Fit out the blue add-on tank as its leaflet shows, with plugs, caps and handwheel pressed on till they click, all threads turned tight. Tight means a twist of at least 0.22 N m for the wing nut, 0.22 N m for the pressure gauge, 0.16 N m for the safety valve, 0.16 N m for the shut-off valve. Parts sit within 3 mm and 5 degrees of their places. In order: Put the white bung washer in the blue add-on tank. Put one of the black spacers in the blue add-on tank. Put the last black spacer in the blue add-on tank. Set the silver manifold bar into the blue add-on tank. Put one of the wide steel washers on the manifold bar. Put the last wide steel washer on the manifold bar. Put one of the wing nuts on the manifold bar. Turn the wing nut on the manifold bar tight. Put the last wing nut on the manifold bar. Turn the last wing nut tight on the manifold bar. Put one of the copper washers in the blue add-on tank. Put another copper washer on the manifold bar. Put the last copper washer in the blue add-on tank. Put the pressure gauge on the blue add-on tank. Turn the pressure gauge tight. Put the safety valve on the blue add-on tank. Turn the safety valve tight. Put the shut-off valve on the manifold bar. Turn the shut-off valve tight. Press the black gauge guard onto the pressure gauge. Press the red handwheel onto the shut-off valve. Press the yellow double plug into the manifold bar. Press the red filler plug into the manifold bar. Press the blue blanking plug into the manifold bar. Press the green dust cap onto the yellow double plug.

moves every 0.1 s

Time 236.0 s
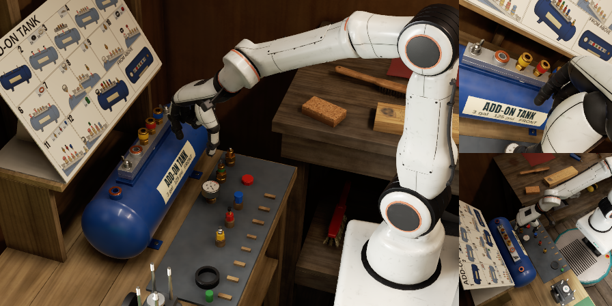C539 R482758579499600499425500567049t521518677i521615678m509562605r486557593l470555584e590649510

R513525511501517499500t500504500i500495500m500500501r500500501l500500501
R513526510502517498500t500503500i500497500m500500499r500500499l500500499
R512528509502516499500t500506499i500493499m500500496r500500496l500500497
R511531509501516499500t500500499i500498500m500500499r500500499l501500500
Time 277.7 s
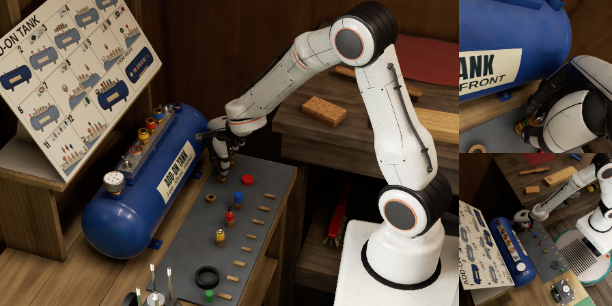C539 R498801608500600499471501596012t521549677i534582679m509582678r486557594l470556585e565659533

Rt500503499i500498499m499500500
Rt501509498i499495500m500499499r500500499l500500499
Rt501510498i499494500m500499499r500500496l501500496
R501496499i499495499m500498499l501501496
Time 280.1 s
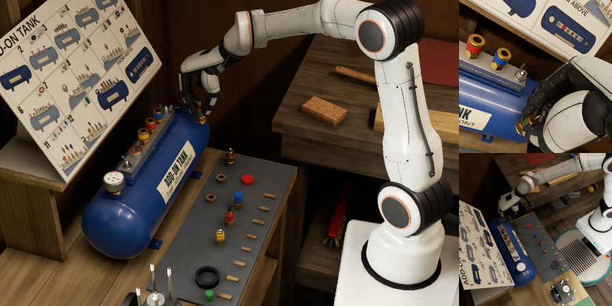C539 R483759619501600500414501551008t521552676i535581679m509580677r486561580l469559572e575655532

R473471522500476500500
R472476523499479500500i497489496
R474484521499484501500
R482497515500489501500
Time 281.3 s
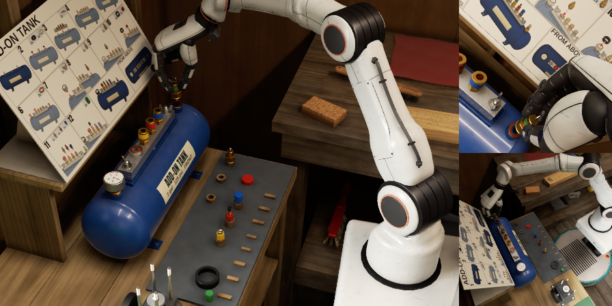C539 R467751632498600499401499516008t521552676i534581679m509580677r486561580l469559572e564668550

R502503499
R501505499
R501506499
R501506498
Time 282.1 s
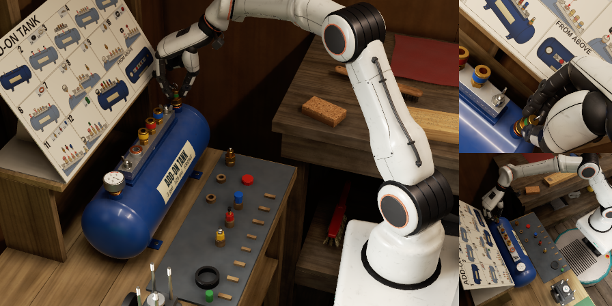C539 R468756632496600498401496516008t521552676i534581678m509580677r486561580l469559572e564668551

hold
R501500499500508501500
R501499499500516501500
R500499498501518500500
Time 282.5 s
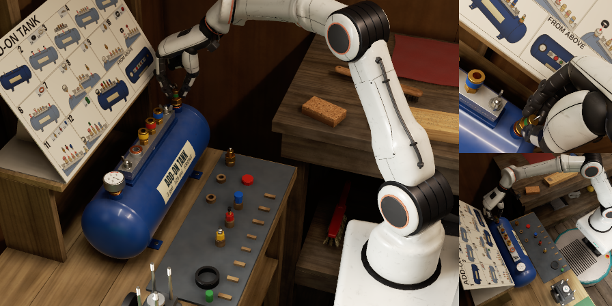C539 R468756631494600498405495531008t521552676i534581678m509580677r486561580l469559572e565666548

R500500498501517499500t502510497i498491497m500498499
R499500499501510497500t501504499i499497499m500499500
R497501500502503494500t500499500i500501500m500501500
R497501500i500502500m500502500
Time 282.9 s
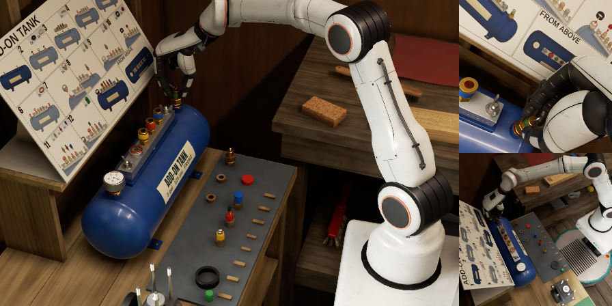C539 R467756632500600500410500543011t521548677i534581678m509580677r486561580l469559572e564664545

R498501498501500499500t500500499i500503500m500503500
R495499488502500503500t501500499i500503500m500503500
R493498478503500506500t501498499i500506500m500504500r500499502l500499502
R503499479502499505500i500504500m500504501r500500505
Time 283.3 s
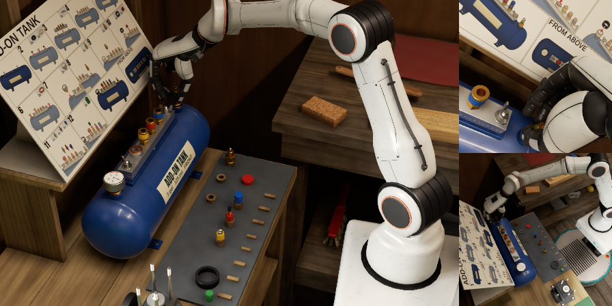C539 R465756626495600502410494543018t521547676i534586678m509585677r486561581l469559573e565662542

R515500489r500499506l501497507
R516499501r500499504l501498505
R512500509r500496506l502497505
R511501514t500500501m499492497r500497505l501498504
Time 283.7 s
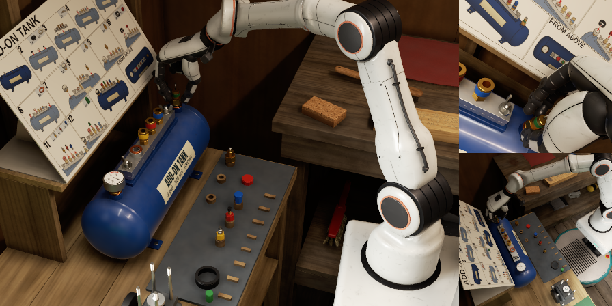C539 R469756627493600502409493542025t521545676i534587678m510596681r486558588l470555580e568660540

R512502516m499489496r500498505
R511501514m499486495r500500503l500500502
R510500513500501500500i499497499m499487495r500500503l500501502
R511501515i497492498m499491496
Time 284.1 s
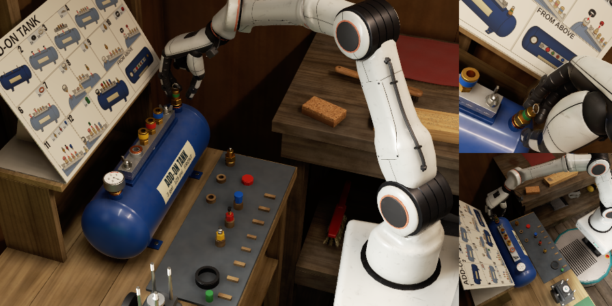C539 R472756633493600502410493542023t521545677i536597680m509582676r486557593l470555583e568662543

R510500515i496488497m500501500l500501502
R499499513i496485496m501505502
R487497509i498489497
R482497493i501500500
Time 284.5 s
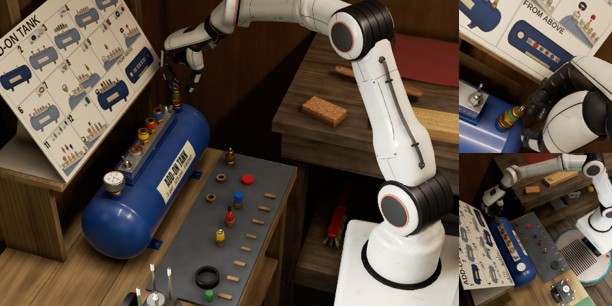C539 R469756638493600501410493543017t521545677i532582676m509586677r486557594l469556585e566665547

R485497475i501504502m500501501l501500500
R487498468i501505502
R492501472
R504503481t501502499
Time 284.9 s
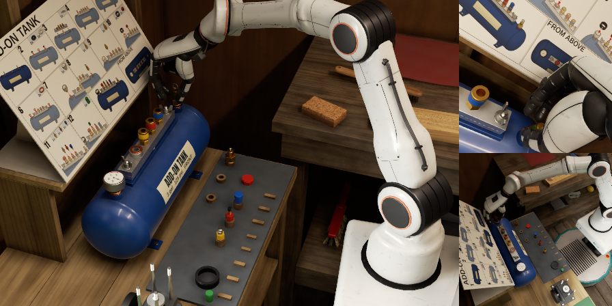C539 R465756626494600502410493543020t521545677i533587678m509587678r486557594l470556584e566662542

R515501489
R516499501
R511500509
R510501514m498491497
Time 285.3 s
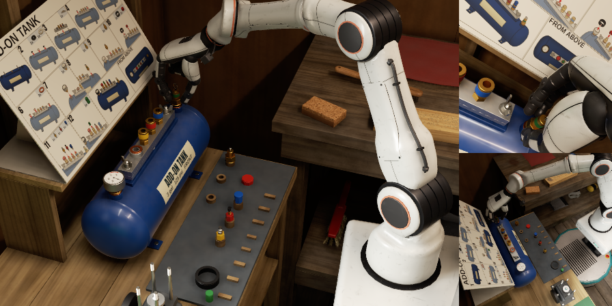C539 R469756627493600502409493542024t521546676i533587678m511596681r486557594l470556584e568660540

R512501516m498488496
R511500514m498486495
R510500514m499486495
R511500516i498493498m500490496
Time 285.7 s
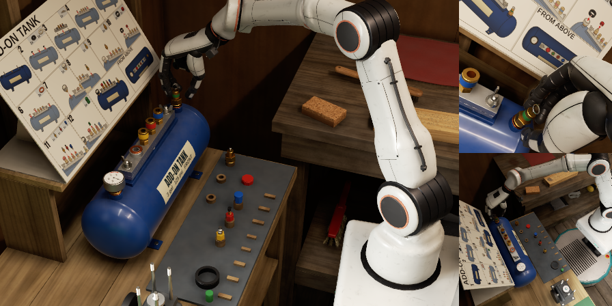C539 R471756633493600502410493542022t521546676i536597680m508582676r486557594l470556584e568662543

R510500516i497488497m501500500
R499499513i497485496m501505502
R487497509i499489497m500506502
R482497493i501500500
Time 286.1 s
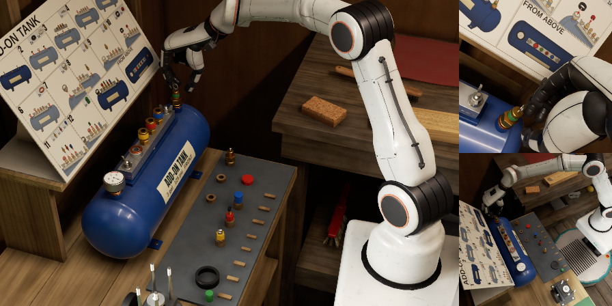C539 R469756638494600501410494543016t521546676i533582676m509586677r486557594l470556584e566665547

R486497477i501504501
R492496480
hold
R500500499
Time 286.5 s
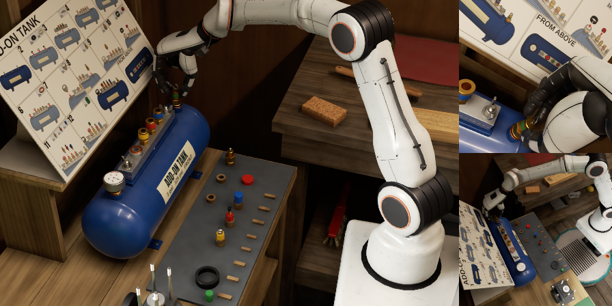C539 R466755632494600502410493543021t520544677i534586677m509587677r486557594l470556584e566663544

hold
R500500496
R496502486t502503500
R494503477
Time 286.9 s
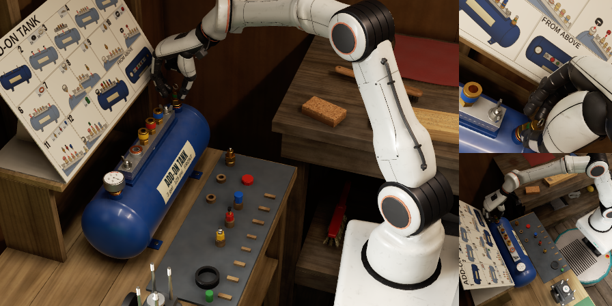C539 R465756629493600502410493543020t522546677i534586678m509587677r486557594l470556584e566663543

R503502480
R515501490t499500500
R516499502t499499500
R512500509m500496499
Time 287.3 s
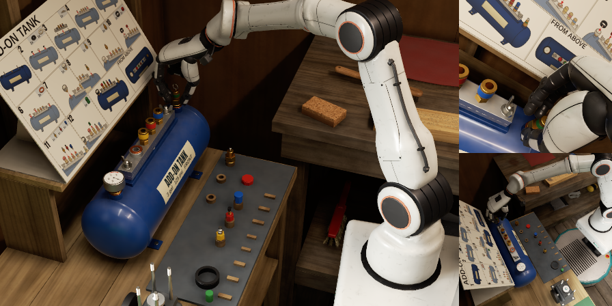C539 R468756625493600502410492542023t521546677i534586678m510595680r486557594l470556584e568660539

R511501514m499492498
R512501516m499489497
R511500515m498485496
R510500514i499498500m499486495
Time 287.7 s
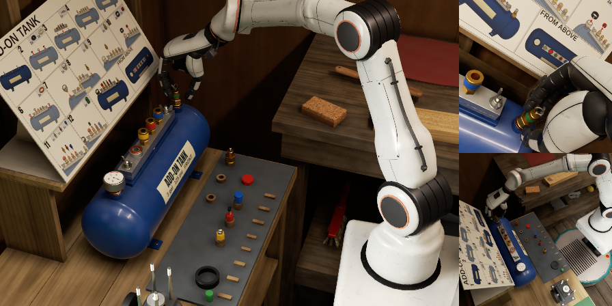C539 R471756631493600501409493542023t521546677i536594679m509587678r486557594l470556584e568661542

R511501516i498494499m499489496
R510501516i497489498m500500499
R499499514i497485497m500505502
R487497509i498489497
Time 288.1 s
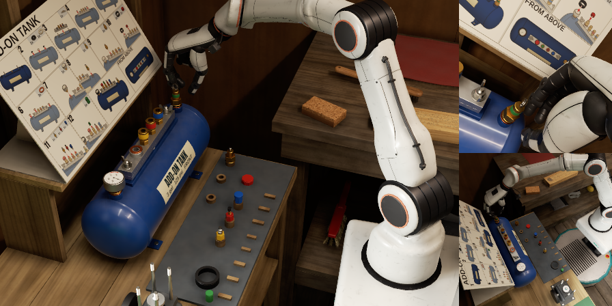C539 R472756638493600502410493543017t521546677i533584678m508585677r486557594l470556584e568664546

R482497492i500499499
R485498475i500503501
R488498469i501504501
R492502472
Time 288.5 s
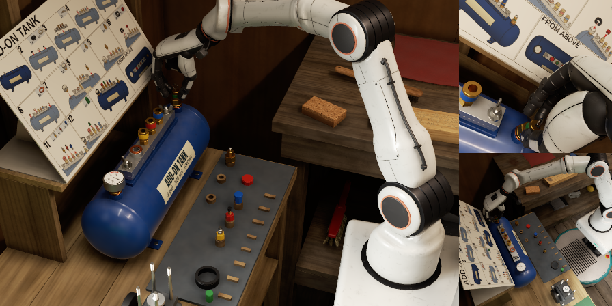C539 R465756629493600502410493543020t521545677i533586678m508586678r486557594l470556584e566663543

R503503480i500501500
R515501490
R516499502
R512500509m500495498
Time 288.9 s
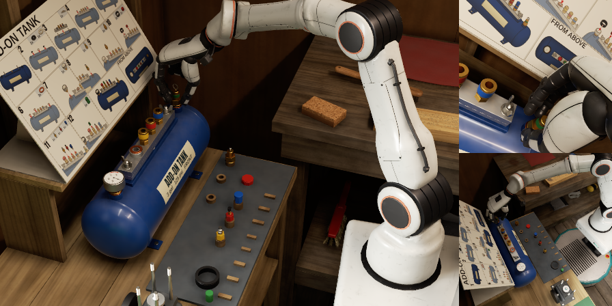C539 R468757626493600502410492542024t521546677i533587678m510595681r486557594l470556584e568660539

R510501514m499491497
R511501516m499488496
R511500514m499485495
R511500514m499486495
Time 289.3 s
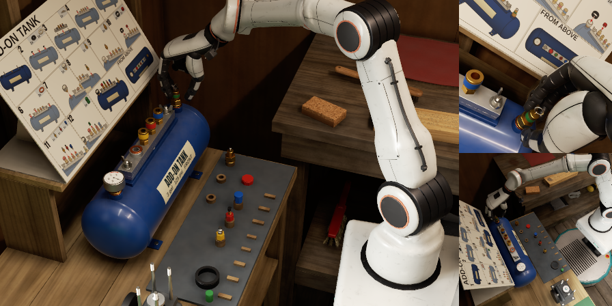C539 R471757631493600502409493542024t521546677i536595680m509587678r486557594l470556584e568661542

R512500516i498493499
R510500516i497488498m500499500
R499499513i497485497m501505502
R487498509i498488497m501506502
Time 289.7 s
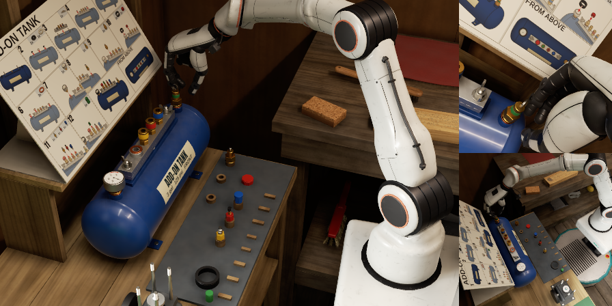C539 R472756638493600502410493543017t521546677i533584678m509584677r486557594l470556584e568663546

R482497493i500499499
R484497476i501503501
R487498469i501505501
R492502471
